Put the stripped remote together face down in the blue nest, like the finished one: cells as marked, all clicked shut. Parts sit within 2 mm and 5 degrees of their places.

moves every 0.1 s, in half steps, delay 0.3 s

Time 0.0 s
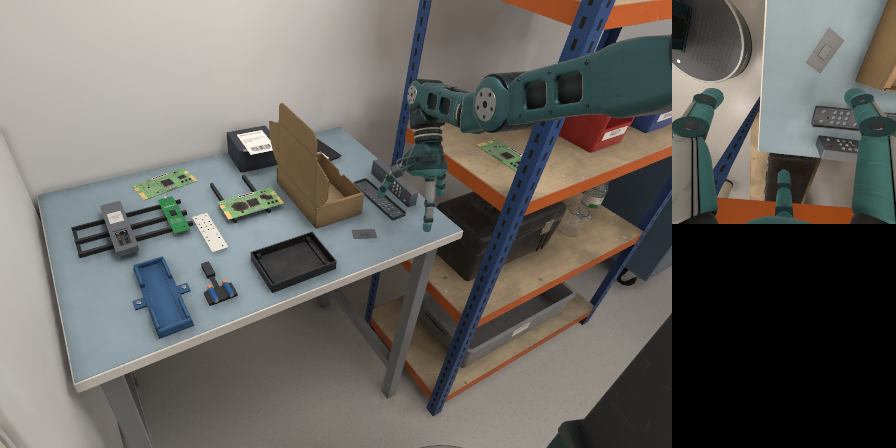C540 R558657464500600500484500599148t500416653i573542653m427542653e575575423

hold
R497506500503508500500t500506500i495497500m505497500
R493514499504520498500t500512500i490494500m510494500
R490516490501534496500t500511500i490494500m510494500
R490512477495550493500t500509500i491495500m509495500
R489510468489560494500t500506500i491495500m509495500
R489506468488566493500t500505500i491495500m509495500
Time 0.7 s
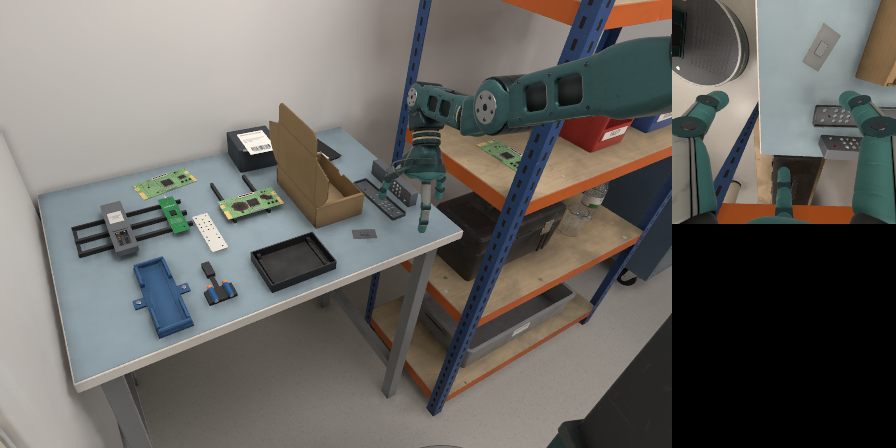C540 R557659464501600502495498600135t500424653i565538653m435538653e575575423

R493504471495566493500t500505500i491495500m509495500
R495502468501562496500t500507500i491495500m509495500
R496500461506554499500t500508500i490495500m510495500
R500496449510542503500t500508500i490494500m510494500
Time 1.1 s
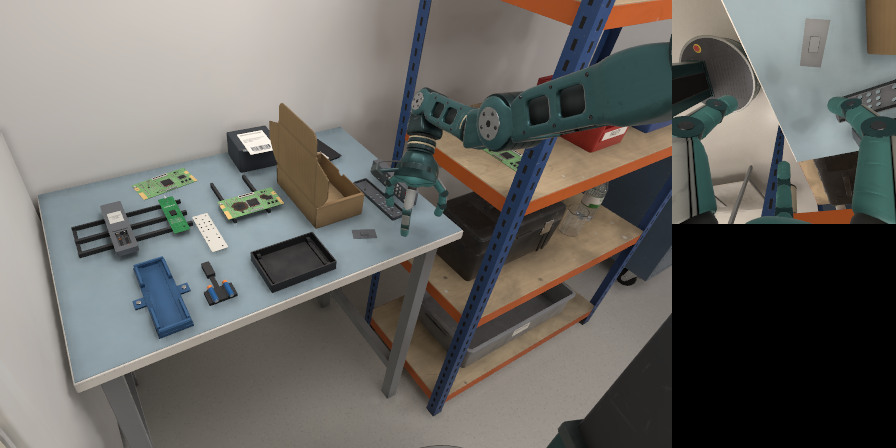C540 R555660457506600493539504592113t500433653i555532653m445532653e578581419

R502492437512530507500t500508500i491495500m509495500
R503490433514524508500t500508500i496498500m504498500
R500498439506518505500t500508500i497498500m503498500
R499510450499512502500t500508500
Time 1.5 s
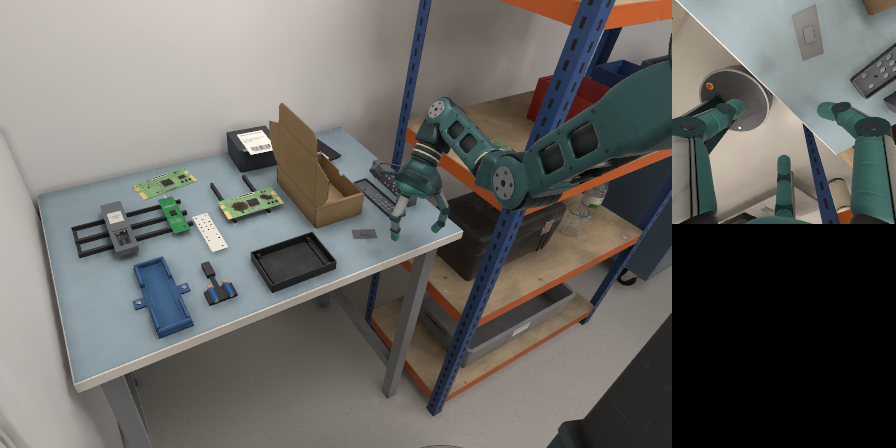C540 R555660448503600497570500572090t500442653i544525653m456525653e584597402

R497512472t500503500i493496499m507496499
Rt500518496i474485492m526485492
Rt500502499i498499499m502499499
Ri506504501m494504501
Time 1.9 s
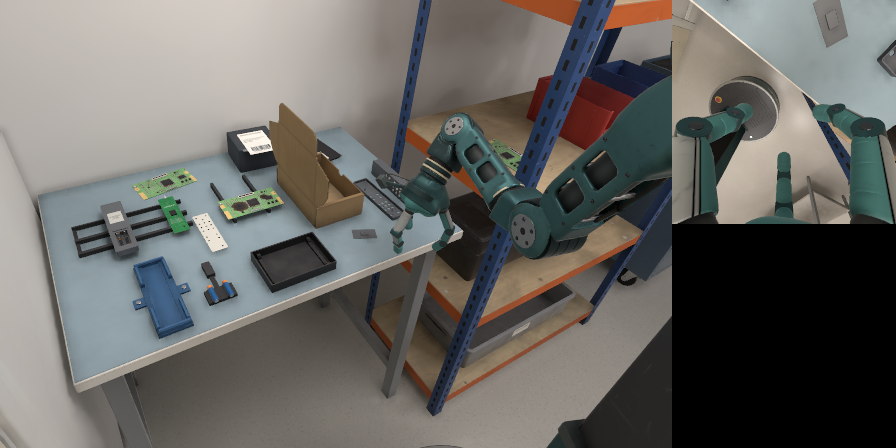C540 R555661435500600500578500563078t500452653i540523653m460523653e589606385

hold
Rt500498501
B500500506
B500500516
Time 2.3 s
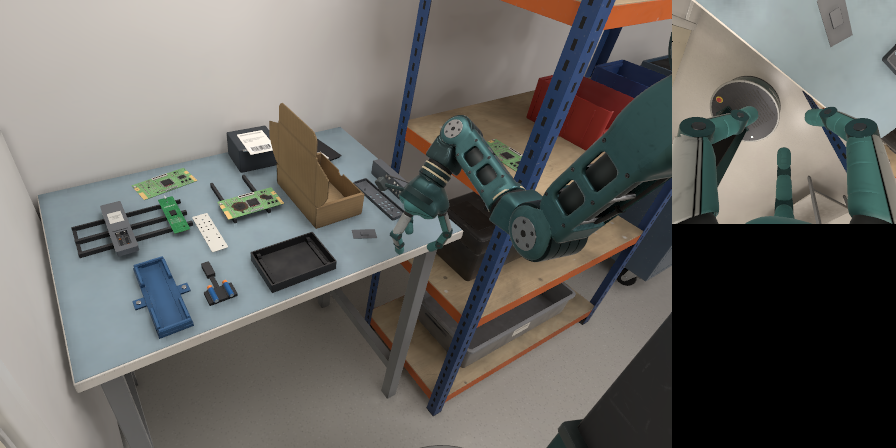C540 R554661435500600500578500563067t500456652i535520652m465520652e589607383

B500500530
R498500499 B500500541
B500500552
B500500560
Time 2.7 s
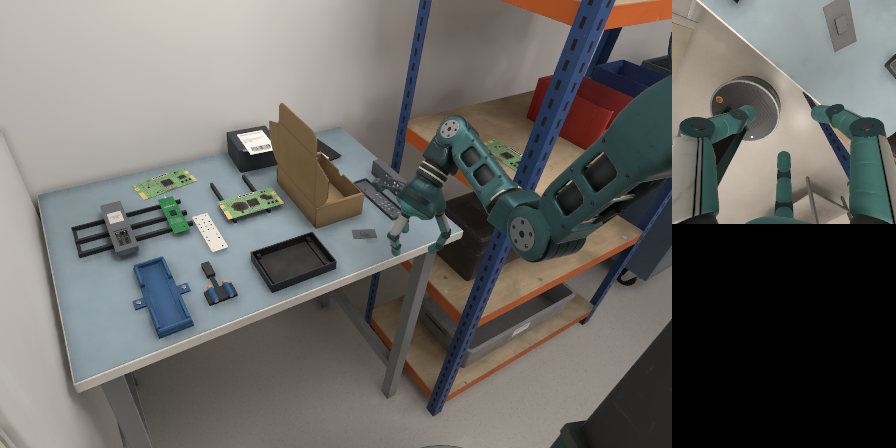C540 R550661433500600500575500566074t500455652i539522652m461522652e587607383

R498500499 B500500568
B500500573
B500500576
B500500576
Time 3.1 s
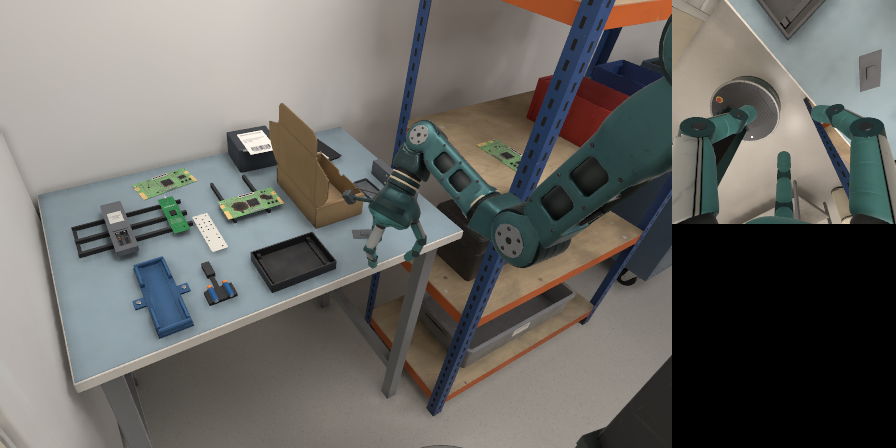C540 R534661422500600500562500578074t500455652i539523652m461523652e579607380

B500500575
B500500572
B500500567
B500500559
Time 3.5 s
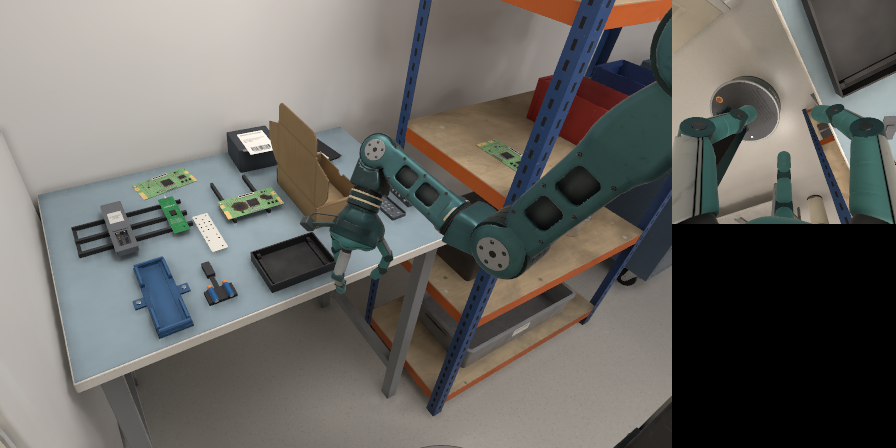C540 R518661407500600500545500589074t500455653i539523652m461523652e572607375

B500500550
B500500539
B500500527
R500500503 B500500515
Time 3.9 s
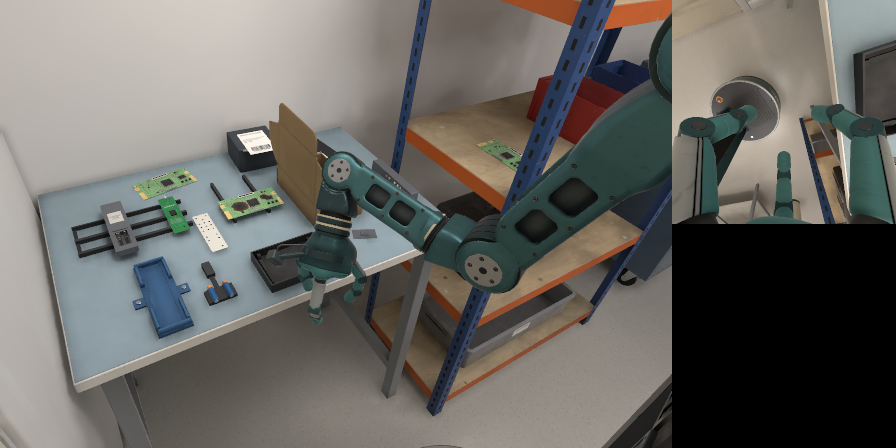C540 R506661389500600500527500596074t500455653i539523652m461523652e564607368

R502500504 B502500505
B508500500
B518500499
B528500499
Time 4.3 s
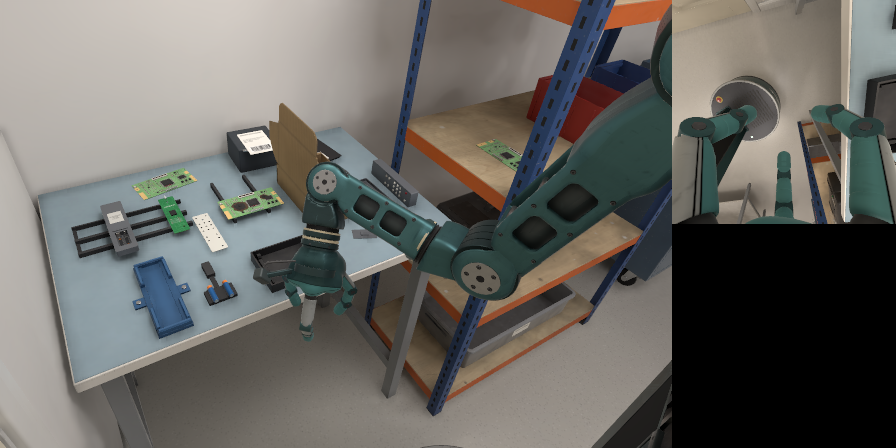C540 R502661382500600500520500598074t500455653i539523652m461523652e562607365

B538500499
B546500499
B553500499
B558500499
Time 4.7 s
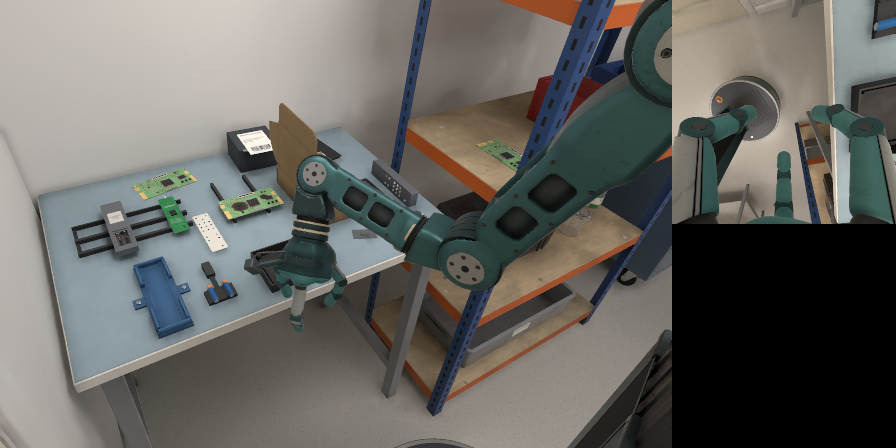C540 R496661388500600500520500598074t500455653i539523652m461523652e557607370

B563500499
B566500499
B568500499
B568500499
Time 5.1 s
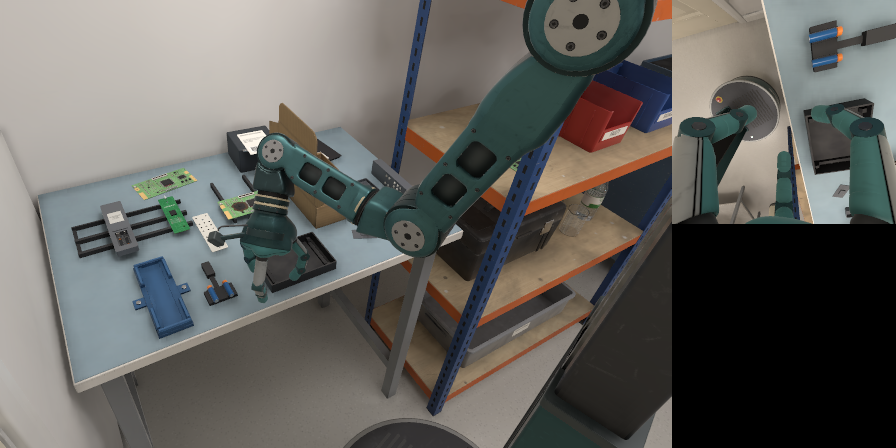C540 R478661405500600500520500598074t500455653i539523652m461523652e540607385

B566500499
B563500499
B559500499
B553500500
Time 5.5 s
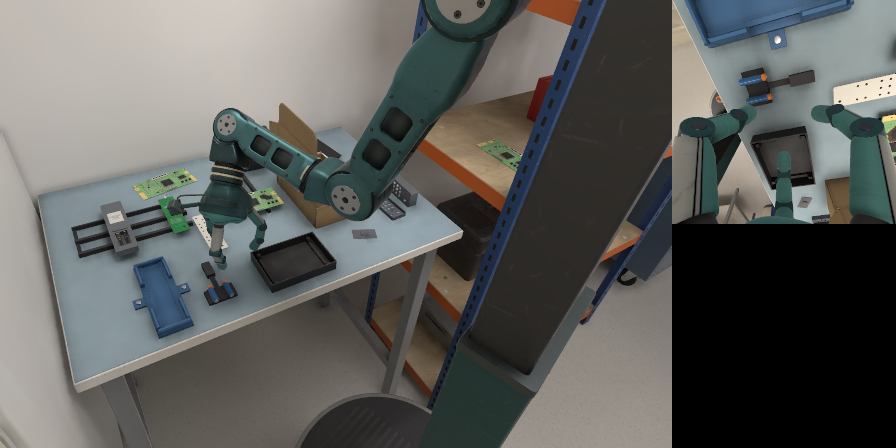C540 R456661425500600500520500598074t500455653i539523652m461523652e518607404

B546500500
B538500500
R503498497 B529500499
B519500499
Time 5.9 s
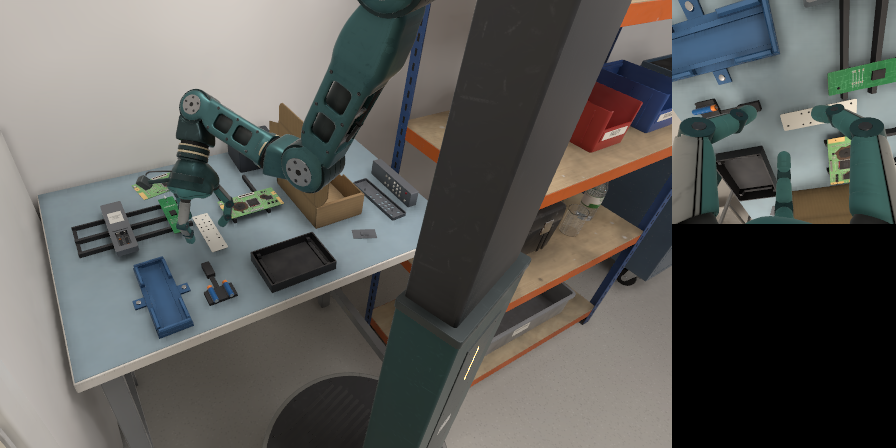C540 R435661443500600500521500598074t500455653i539523652m461523652e495607425

B509500500
hold
hold
hold
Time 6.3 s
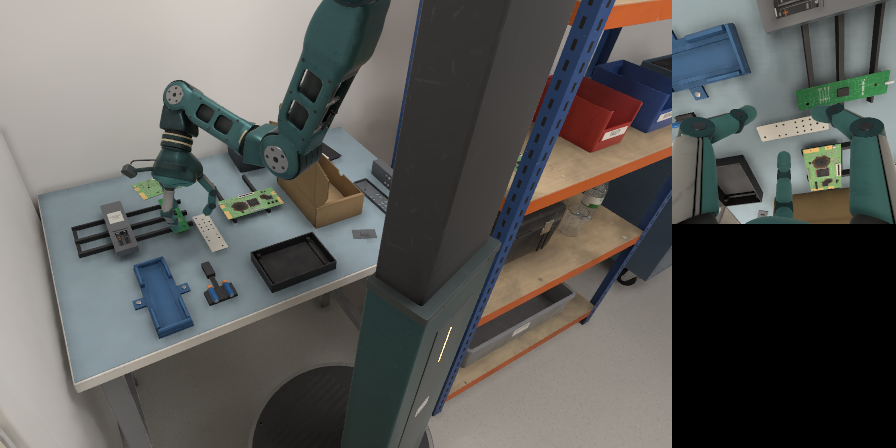C540 R428661449500600500521500598074t500455653i539523652m461523652e489607431

hold
hold
R498486512500508500500
R502466522500520500500
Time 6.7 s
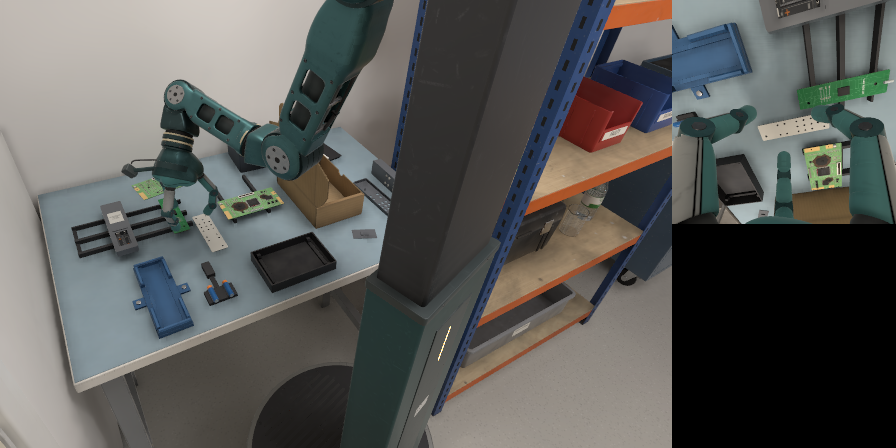C540 R429661449500600500521500598074t500455653i539523652m461523652e488607431

R516446541502536504500
R531434558502550507500
R544432566502560504500
R550436566500566497500
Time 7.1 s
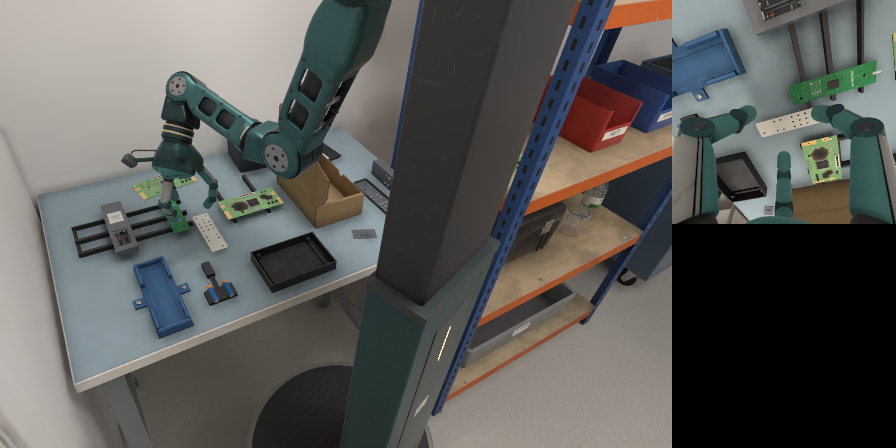C540 R430654454499600501535500594074t500455653i539523652m461523652e490607432

R553438558499570494500
R555440549501570496500
R557440541503570497500
R558438533501570498500
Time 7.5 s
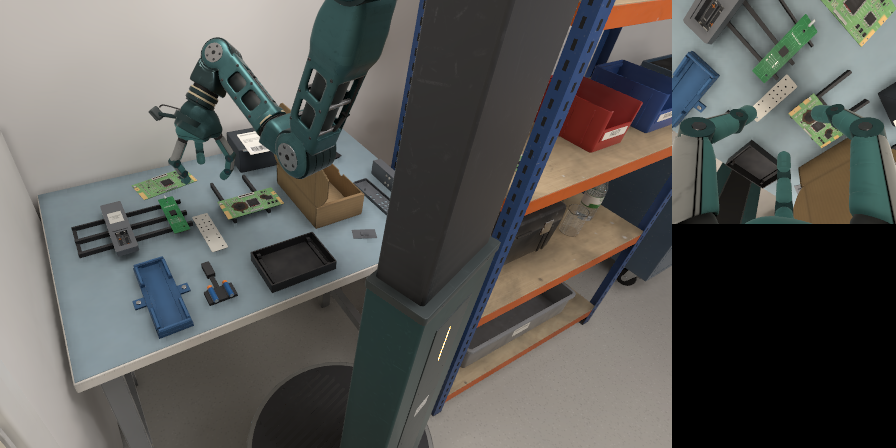C540 R439641466498600501570500571074t500455653i539523652m461523652e494608433

R559432532503568503500
R561426533508568506500
R562420537508568512500
R566418543509568515500
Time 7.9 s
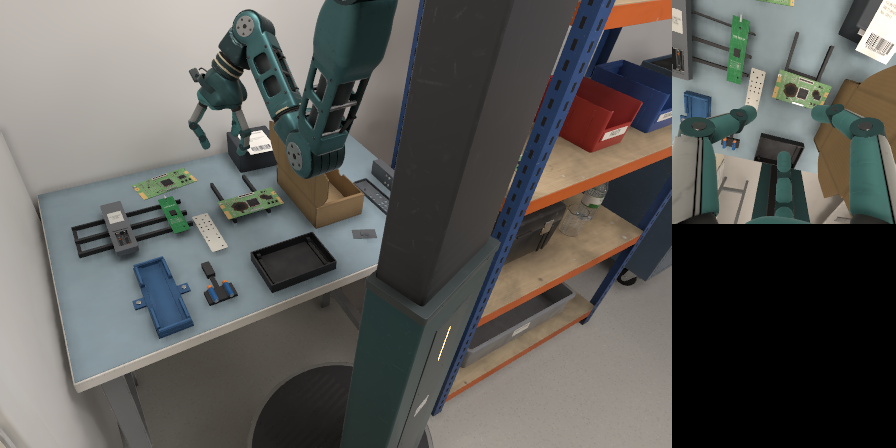C540 R452628475500600503597499526074t500455653i539523652m461523652e499608434

R574430554506566515500
R584448562500562516500
R594472562494556511500
R599492559491552505500
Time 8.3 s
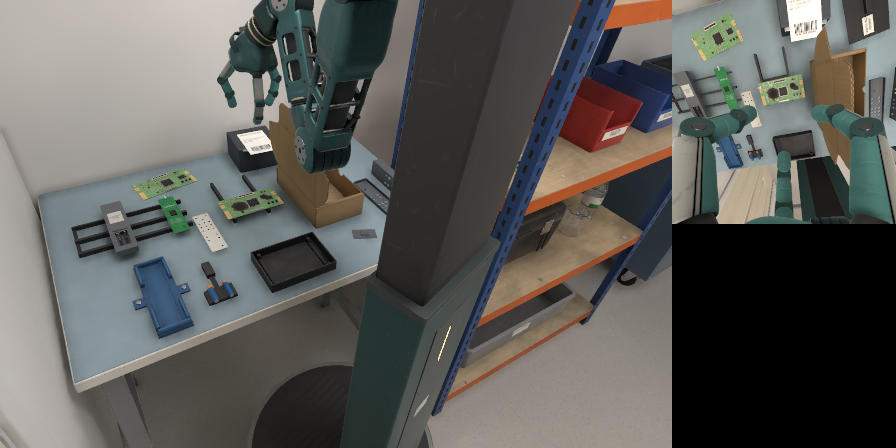C540 R466610484493599510596509475074t500455653i539523652m461523652e502608437

R601514553484550500500
R603532544483548496500
R599552533483544492500
R594566524488542490500
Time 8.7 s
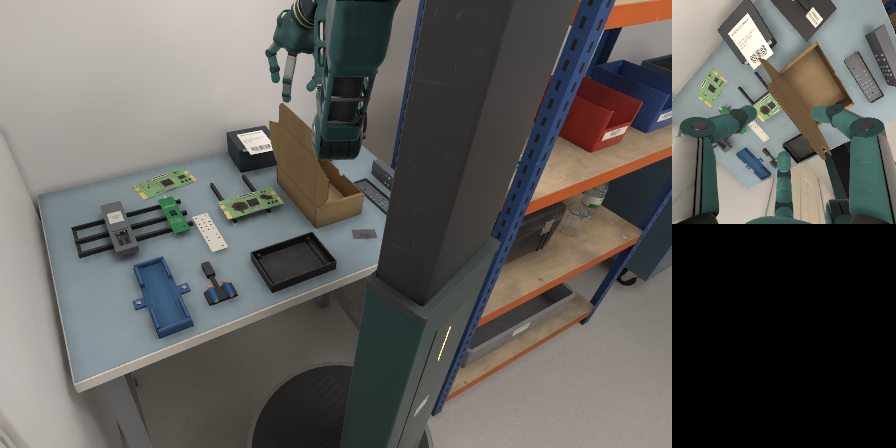C540 R486605497489599509576514437074t500455653i539523652m461523652e508606445

R590576513490540490500
R586582505495538491500
R585584496499534492500
R584584491501530493500
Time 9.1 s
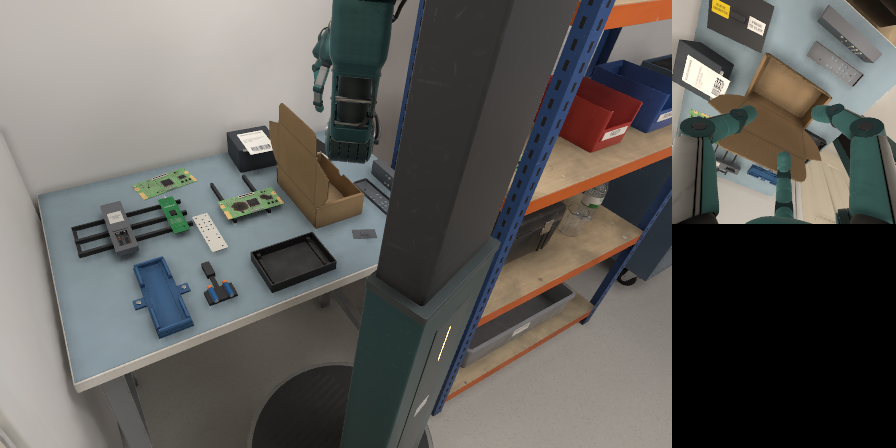C540 R508617504495600500551502414074t500455653i539523652m461523652e515607444

R582588487502528494500
R579590484503528497500
R571596482501524498500
R561600485500520497500
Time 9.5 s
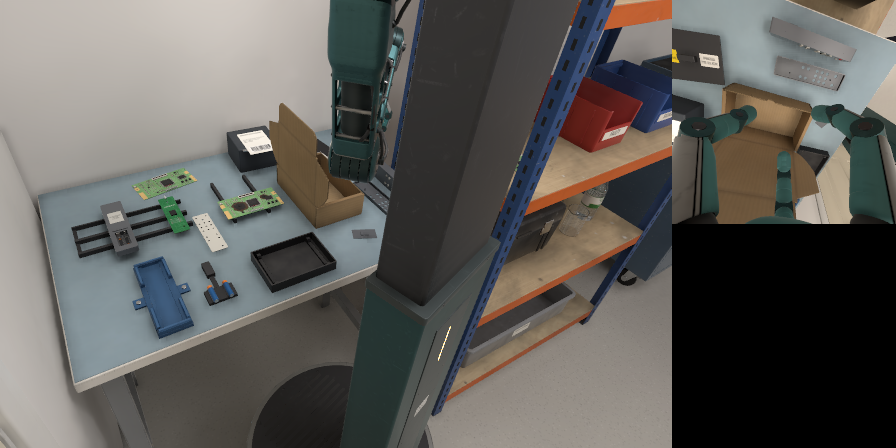C540 R527634503499600499527499404074t500455653i539523652m461523652e517610433

R547600492501516496500
R534596499501512496500
R517578501501506498500
R504554501
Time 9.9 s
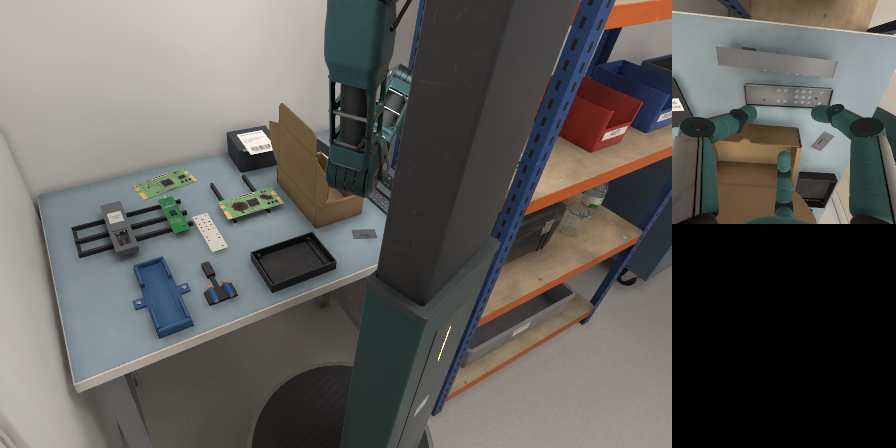C540 R543657500499600500508500400074t500455653i539523652m461523652e517611424

R500528500
R498512499
hold
hold
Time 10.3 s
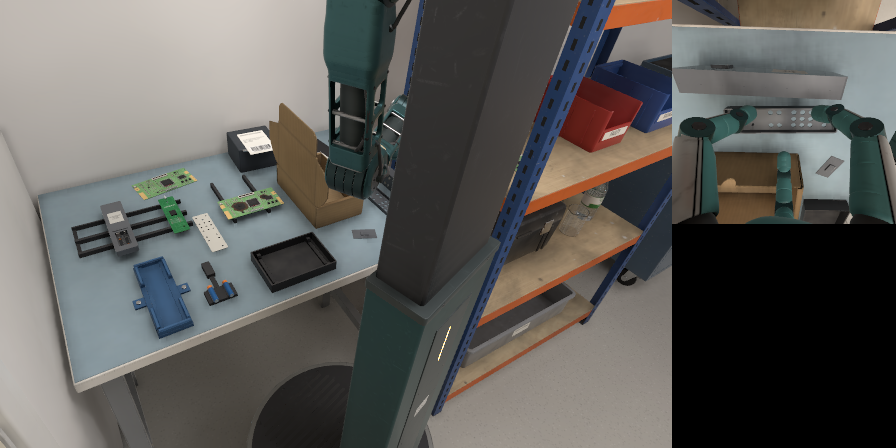C540 R545669500500600500505500400074t500455653i539523652m461523652e517611424

hold
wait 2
R496512502
R493524502
R494530501
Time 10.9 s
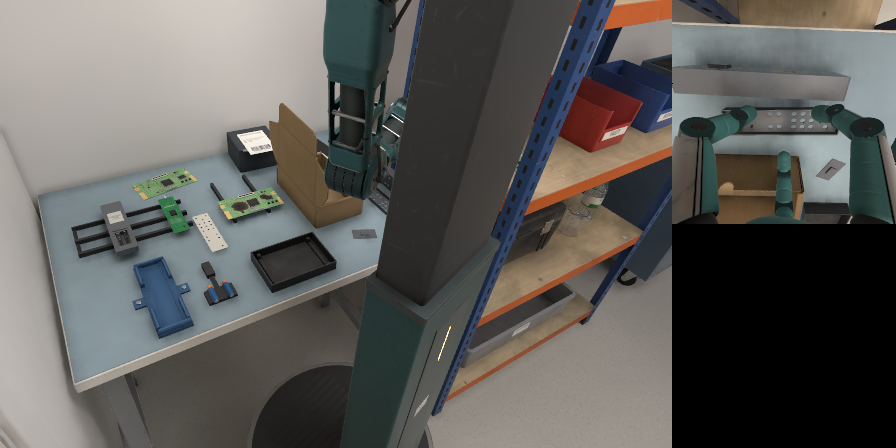C540 R545670500500600500505500400074t500455653i539523652m461523652e517611423

R497530500
R500524500
R500516500
R500510500
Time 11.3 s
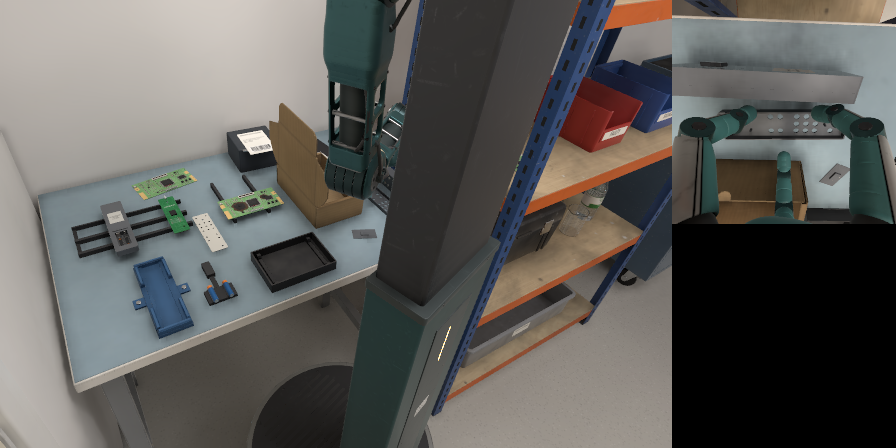C540 R544674501500600500505500400074t500455653i539523652m461523652e516611424

hold
hold
hold
Rt500506500i495497500m505497500
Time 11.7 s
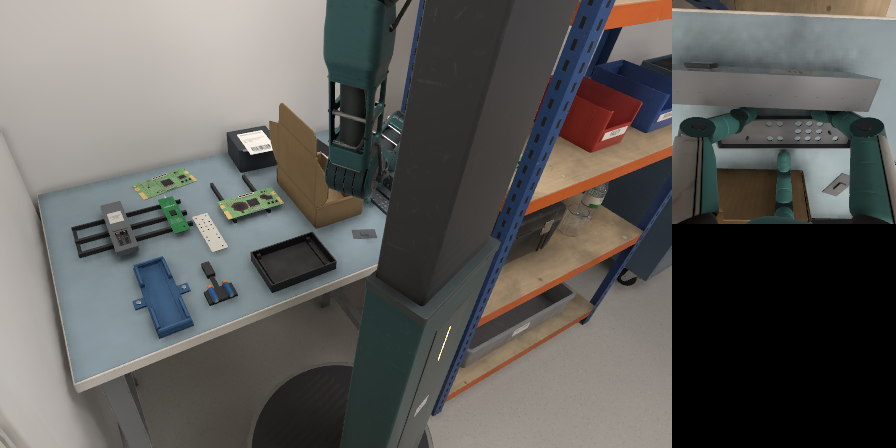C540 R544678501500600500505500400074t500455653i539523652m461523652e517611424

Rt500511500i490494500m510494500
Rt500503499i496498499m504498499
Rt500503499i495497499m505497499
Rt500504499i495497499m508496498
hold
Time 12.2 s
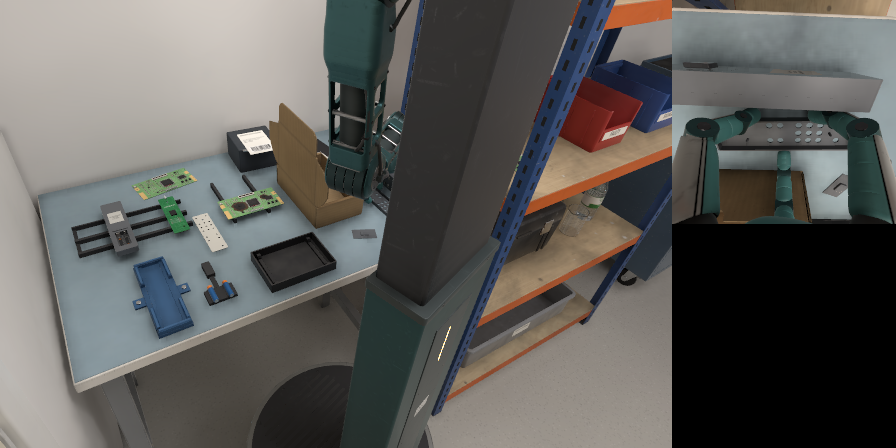C540 R544678501500600500505500400062t500462653i534520653m465520653e517611424

hold
Rm507496499
hold
R500492500
R500480500
R499460502
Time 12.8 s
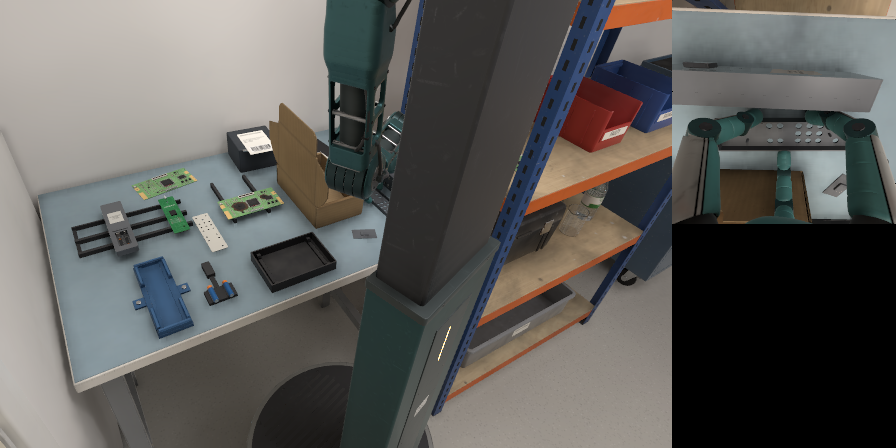C540 R544678501500600500505500400060t500463652i532519652m465520652e517611424

R499438504
R492420517499490502500
R478410537499476502500
R461412556497462500500
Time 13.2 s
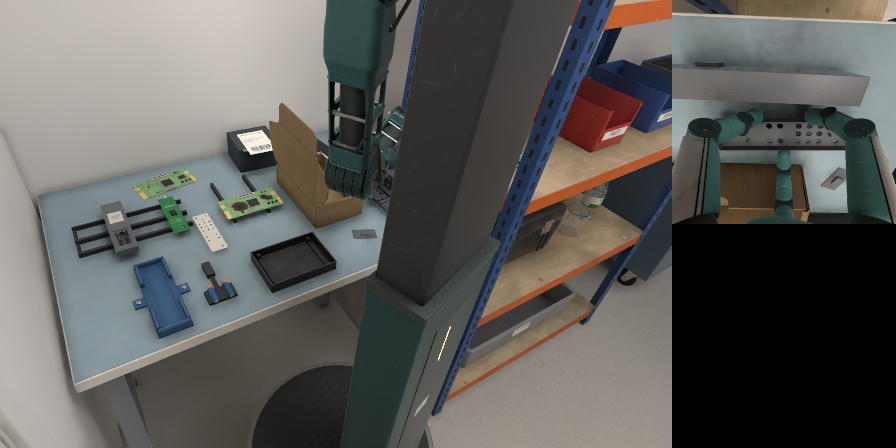C540 R544674501500600500505500400060t500463652i532518652m465520653e516611424

R440422562497446500500
R426430561499436502500
R417436556500434503500
R412438555500438503500
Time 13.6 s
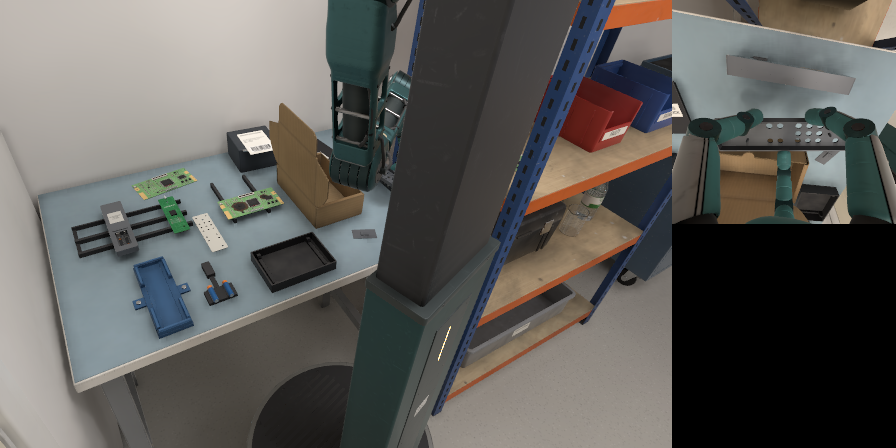C540 R539655508500600499521499402060t500463652i532518652m465520653e519610431

R413438554499446504500
R413438554499456504500
R413438551499464504500
R409436543500470503500
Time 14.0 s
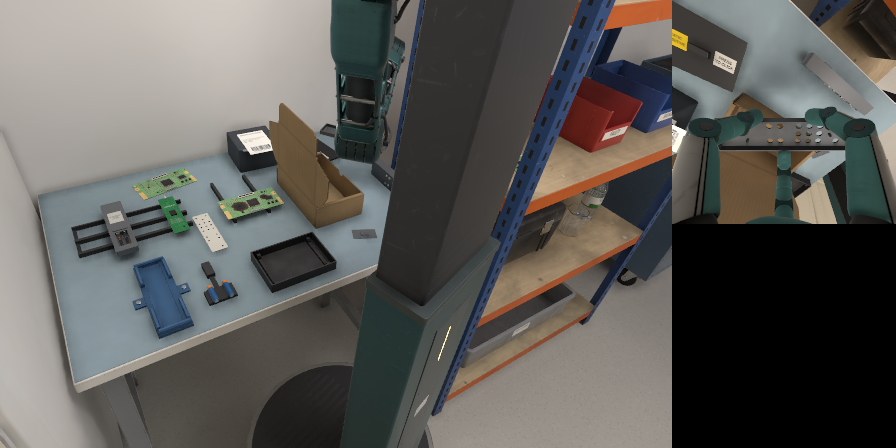C540 R522641520500600499564499423060t500463652i532518652m465520653e520605447

R404436531500474503500
R399438514500476503500
R397440497500476503500
R394446485502474501500
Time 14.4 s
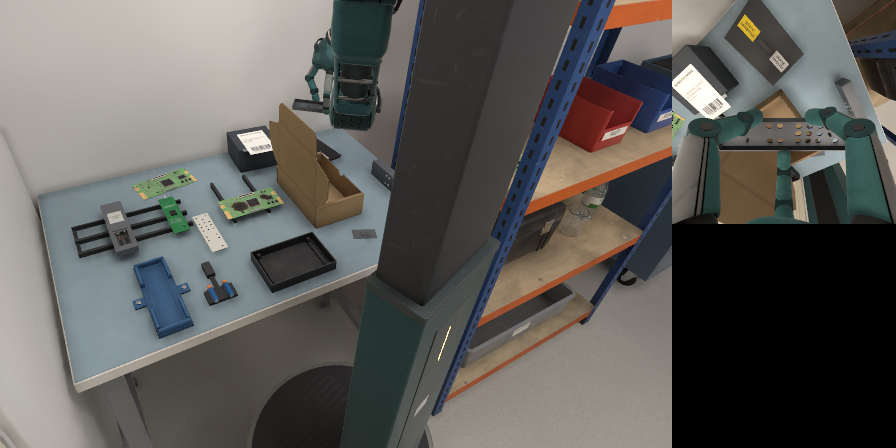C540 R500625532498600498585500447060t500463652i532518652m465520653e513596466

R393456473500472500500
R394470463501468498500
R393484455501466498500
R396500445501462498500
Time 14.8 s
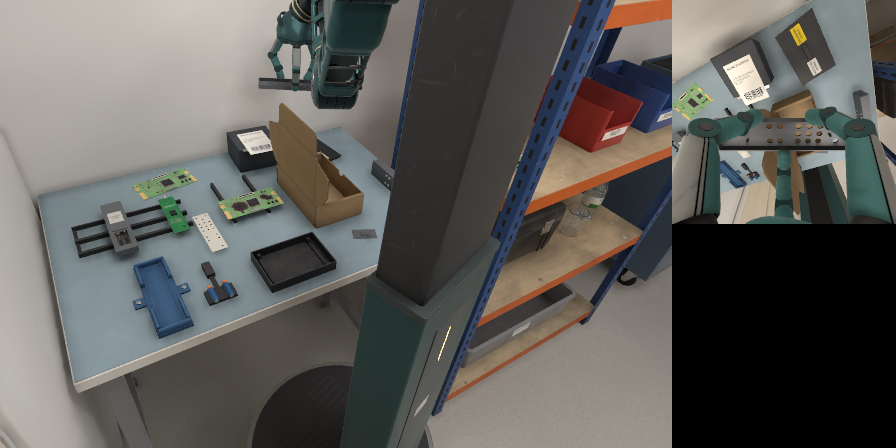C540 R480614532498600498593501462060t500463652i532518652m465520653e505591470

R403516435500456500500
R415530424500452500500
R425540417502452501500
R439546413502456501500
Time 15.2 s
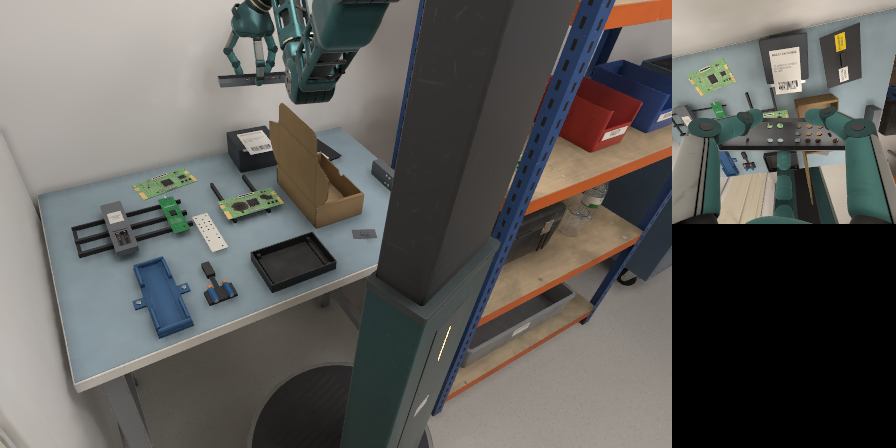C540 R457610522500600499599500488060t500463652i532518652m465520653e493590469

R453552406500460500500
R462554400499464502500
R472554398499468502500
R481552395500466500500
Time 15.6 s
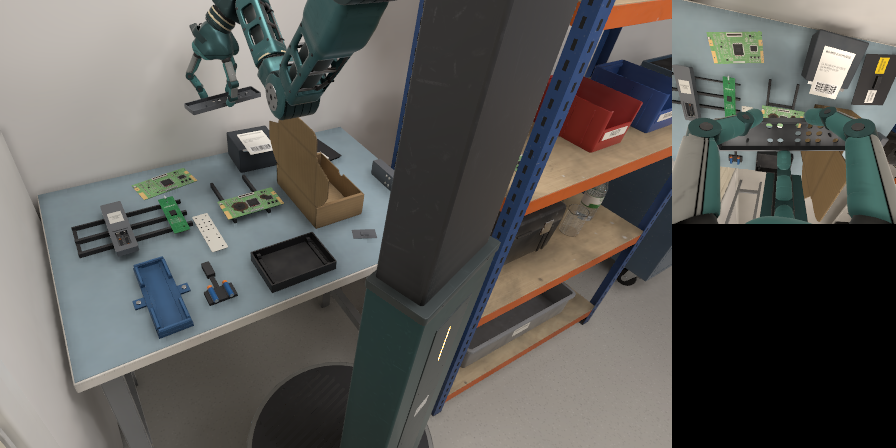C540 R440619504501600500597499523060t500463652i532518652m465520653e486595459

R490552394500462500500
R493556394499458502500
R491558396497454500500
R486560399497454500500
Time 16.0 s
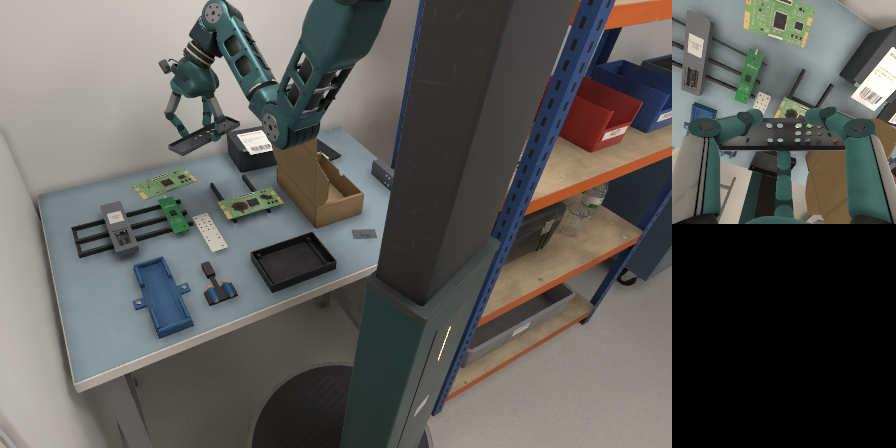C540 R433630482501600501588499548060t500463652i532518652m465520653e487602445

R479564404497458500500
R474566405499462502500
R472564403499464502500
R475558400500464500500
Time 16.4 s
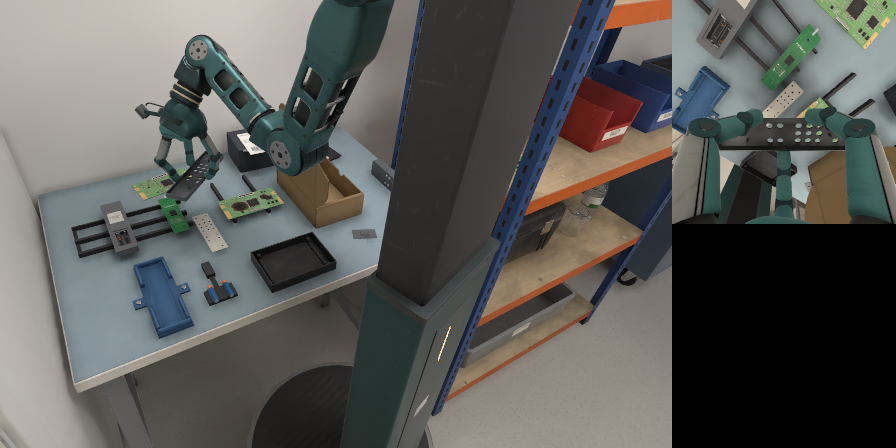C540 R431643459500600500567500574060t500463652i532518652m465520653e491607433

R479548396500462500500
R484534389499460502500
R489520386497460500500
R495514391497458500500
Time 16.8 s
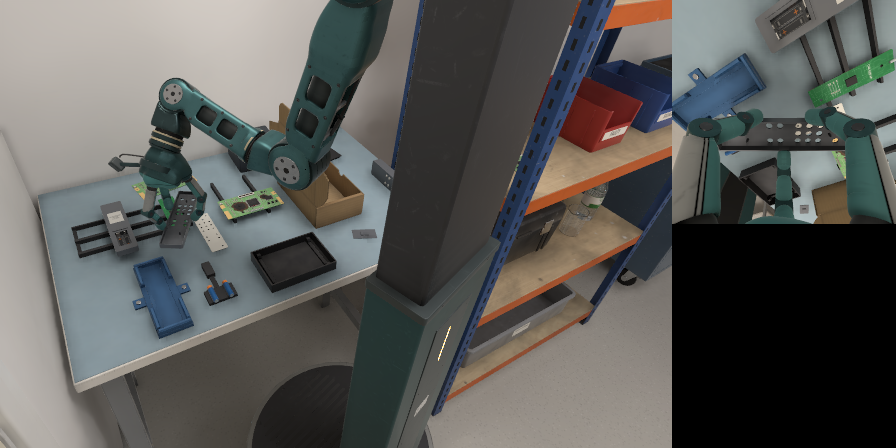C540 R426657438501600500544499590060t500463652i532518652m465520653e492609425

R499514405499458502500
R501520434499468502500
R501526470497484500500
R501524493
